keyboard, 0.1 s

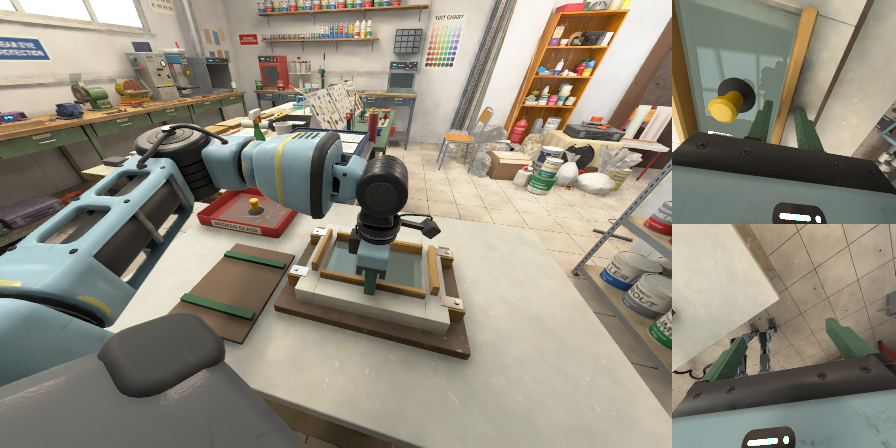R 462 226 -37, 0 100 0, 82 0 -57, 110. L 69 352 294, 1 100 1, -26 1 -97, 32. Base. Camera 423, 0 59 81, 100 0 0

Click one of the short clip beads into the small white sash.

L> r9 k1
